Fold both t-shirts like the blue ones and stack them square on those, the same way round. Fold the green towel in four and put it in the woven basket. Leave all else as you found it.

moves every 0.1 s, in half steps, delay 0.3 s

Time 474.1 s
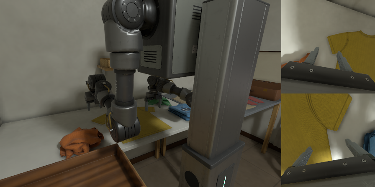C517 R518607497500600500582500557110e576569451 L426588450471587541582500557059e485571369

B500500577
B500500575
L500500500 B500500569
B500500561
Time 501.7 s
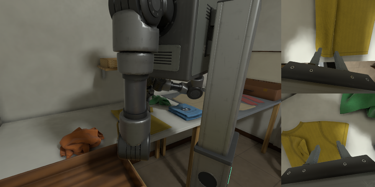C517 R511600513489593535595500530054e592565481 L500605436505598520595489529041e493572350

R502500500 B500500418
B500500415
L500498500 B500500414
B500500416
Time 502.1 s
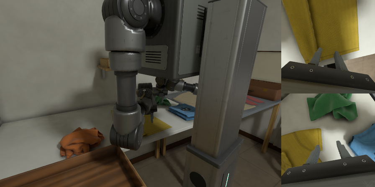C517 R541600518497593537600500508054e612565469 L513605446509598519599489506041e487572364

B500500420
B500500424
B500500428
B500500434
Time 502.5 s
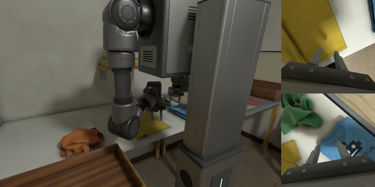C517 R573600517506593537599500483054e630565451 L528605454513598516598490482041e483572381

B500500442
R498500500 B500500451
L498500500 B500500460
B500500469
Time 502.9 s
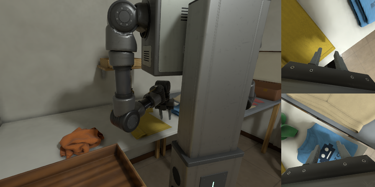C517 R597600510513593535594500465054e641565435 L542605457516598513592490463041e483572394

R498498502 B500500479
L498500500500498500500 B500500489
R498500502
R498500500
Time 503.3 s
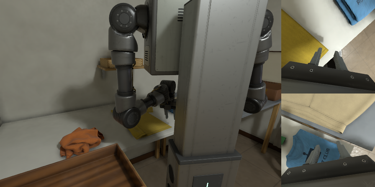C517 R608600505516593533590500456054e645565426 L548605457517598511588490455041e484572400

hold
hold
hold
R500500498500494500500 L498500504500494500500
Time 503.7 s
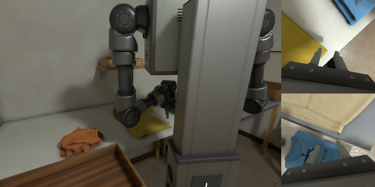C517 R609600505517593533589500455054e645565426 L548605457517598511589490455041e484572401

R498500496498486498500 L497498508500486500500
R495500490498476496500 L495498514500478502500
R491500487498470496497 L494496521500474502503
R487500483498468496500 L490498527500472502500
R483500483498468496500 L488496529500472502500
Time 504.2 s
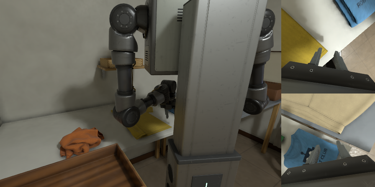C517 R608600504515593534593499464054e644566424 L548605459516598513592490463041e482571403

R478500482498468496500 L489498531500472502500
R474500478498468496500 L487498533502470502503
R472500474498468496500 L485498537502470502500
R470500472498470496497 L483498540500470502500
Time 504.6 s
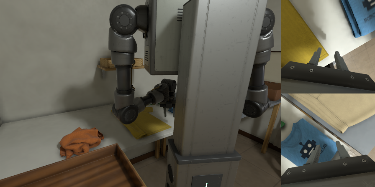C517 R605600501509593535599496486051e640568418 L546604465512598516598491482044e481571410

R465500471496468496500 L483498542500472502500
R463500471496468496500 L482498544500472504503
R459500467498468496500 L480498548502472502500
R459500467498468496497 L480500548500470502500
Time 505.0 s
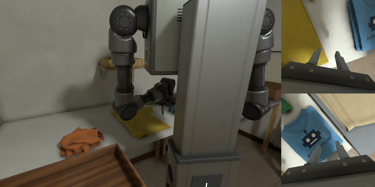C517 R599600495504594535599493509048e637569413 L542604472506598518600493503047e480570417

R459500467498468496500 L480500548500470502500
R455502466496470496500 L478498550500470502503
R455500464496470496500 L476500552502472502500
R453500464494474497500 L477500554502472502500
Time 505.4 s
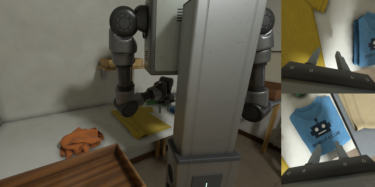C517 R591600489498594533595491531045e635569410 L538604482501598519597495524050e481568424

R446504458490484499500 L477500554500472504500
R440510453486494499500 L475498556500474502500
R431514448484498499500 L470502567498484502500
R425518444482500498500 L466504577496494500500
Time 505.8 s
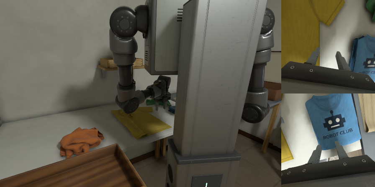C517 R581600481495596528587490547045e632570409 L534604493495598520590496543053e482566431

R416524439482500498500 L460510590
R416526439482500500500 L454514598496500500500
R412528439482500500500 L454520598496500500500
R415530443482500500500 L460522590496500500500
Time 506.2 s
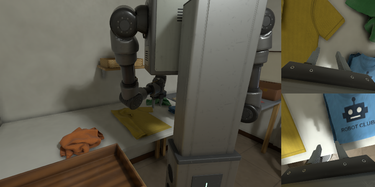C517 R566604470497599517587494549045e625571412 L527605508493598517587498549053e488563437

R413532447484500497500 L468528569496500500500
R418534453486500495500 L476532548496502500500
R445534471490500497500 L488536523
R477532486 L495534508
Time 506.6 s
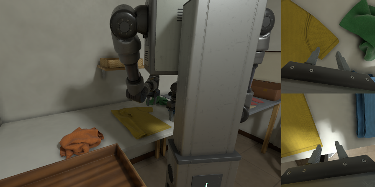C517 R548611458498600505587499549045e613572413 L518610526493599513587500550053e496557447

R498520496498500500500 L502522500
R502508498
hold
L498500500
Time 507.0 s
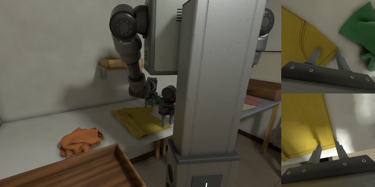C517 R541617454500600500587500549045e607571414 L517617529493599512587500549053e498555450

hold
R500502500 L496502502
R500508498 L494508504
R498512496 L492512505
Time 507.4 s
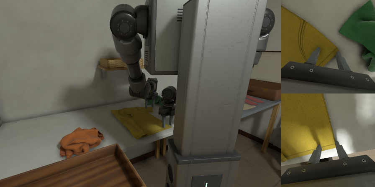C517 R541617454500600500587500549045e607571414 L517617529493599512587500549053e498556450

R498512498 L494512503
R498508498500500500494 L496508500500500500495
R498508498 L496508496
R496508498500500500490 L492508497500500500490
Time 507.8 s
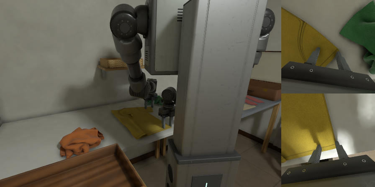C517 R541619454500600500587500549045e607571414 L516618530493599512587500549053e498555450

R496508496 L492508495
R496506496500500498494 L492508495498500500493
R496506496 L492508495
R496508498500500498496 L492508495498500500495
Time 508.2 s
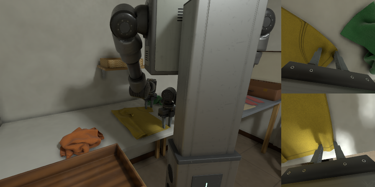C517 R540619453499600500587500549035e607571414 L515618530494599513587499549042e497556449

R496508498 L492506495
R496508498500500500494 L492506495500500502494
R496508496 L492508495
R496506496500500500496 L492508495500500500493
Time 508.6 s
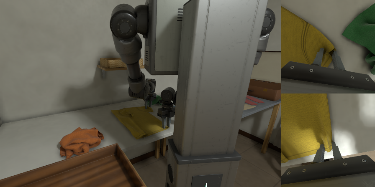C517 R539619452500600500587500549025e606571414 L514618529494599512587500549030e497556449

R496508496 L492508495
R496508498500500498495 L490508495498500500494
R496508498 L490508495
R496508498500500498497 L490508495498500502497
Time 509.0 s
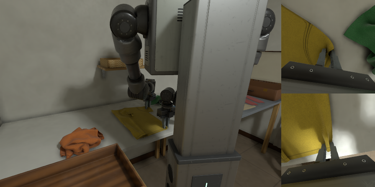C517 R538619452499600500587500549015e606571414 L513618528494599513587499549017e496557448

R496508496 L492506495
R496508496 L492508495500500500495
R496508496 L492508495
L492506495
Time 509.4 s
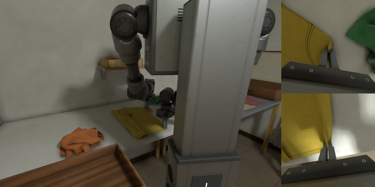C517 R537619451500600500587500549005e605571415 L511618528493599512587500549007e495558447

R498508498
hold
hold
hold
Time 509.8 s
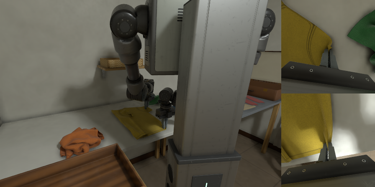C517 R536619451500600500587500549005e605571415 L510618527493599513587499549004e494558446

R498496498500500502500 L492484497504500504500
R498486498 L485462493509500507500
R496480496498500502500 L481448490513500507500
R492478495498500504500 L477448484513500507500
R489480493 L472454482511500507500
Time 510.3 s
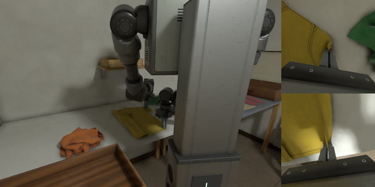C517 R536617451499600500587500549005e605571415 L509615527491598516587500549004e491560444

R487482493500500504500 L468458481511500507500
R487484493 L464462481513500507500
R487486493498500502500 L460466477513500507500
R485488491498500502500 L456470474511500507500
